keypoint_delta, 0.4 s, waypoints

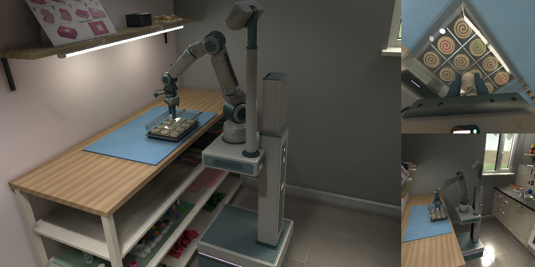R -200 671 1789, -1 100 0, -47 -1 88, 30. Base. Camera 781, -2 40 91, 100 6 0

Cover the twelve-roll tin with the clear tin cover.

R501511502486501526514501473 B500500500
